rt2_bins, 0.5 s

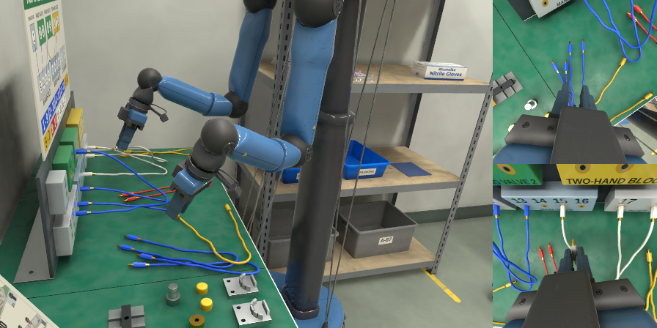R 535 -113 137, 41 9 -91, 21 -98 0, 12. L 421 334 145, 34 -31 -89, -67 -74 0, 24. Base. Camera 528 1146 613, -29 -87 -39, -96 28 7

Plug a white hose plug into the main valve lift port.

0 179 123 83 129 127 89 254 128 128 128 128 128 128 190 128 128 128
